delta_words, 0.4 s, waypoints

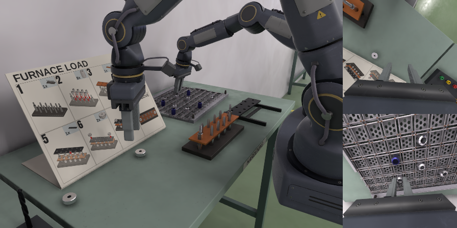R 28 389 1226, -17 98 12, -58 0 -81, 16. L -92 272 549, 0 100 0, -13 0 -99, 44. Base. Camera 418, 0 39 92, 100 1 0

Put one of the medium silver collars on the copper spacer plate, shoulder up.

R right 9 up 61 near 22 tipaway 0 close 16 L right 0 B500500500
